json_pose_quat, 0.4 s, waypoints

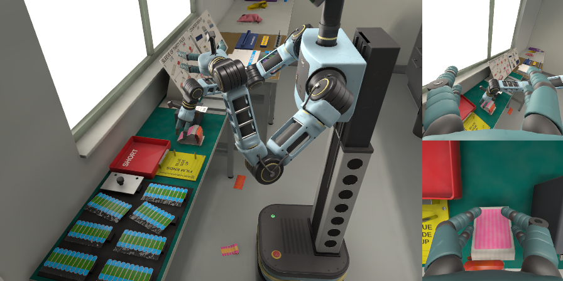R 583 -79 848, 27 -4 -96, -14 -99 0, 31, tips 19 -26 130, 19 21 129, -19 41 131, -19 -42 131. L 451 146 1291, 42 -90 -12, -90 -43 7, 112, tips 19 66 131, 19 -66 131, -19 -66 131, -19 66 131. Base. Camera 335 1083 1675, 9 -79 -60, -100 -8 -3
{"right": {"position": [0.583, -0.079, 0.848], "rotation": [0.011, 0.988, -0.068, 0.136], "gripper": 0.031, "thumb": [0.019, -0.026, 0.130], "index": [0.019, 0.021, 0.129], "middle": [-0.019, 0.041, 0.131], "ring": [-0.019, -0.042, 0.131]}, "left": {"position": [0.451, 0.146, 1.291], "rotation": [0.378, 0.645, -0.379, 0.545], "gripper": 0.112, "thumb": [0.019, 0.066, 0.131], "index": [0.019, -0.066, 0.131], "middle": [-0.019, -0.066, 0.131], "ring": [-0.019, 0.066, 0.131]}, "base": [0.000, 0.000, 0.000]}

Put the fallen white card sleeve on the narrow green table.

{"right": {"position": [0.579, -0.077, 0.839], "rotation": [0.003, 0.997, -0.067, 0.045], "gripper": 0.030, "thumb": [0.019, -0.025, 0.129], "index": [0.019, 0.021, 0.128], "middle": [-0.019, 0.023, 0.129], "ring": [-0.019, -0.024, 0.129]}, "left": {"rotation": [0.378, 0.645, -0.380, 0.545]}}
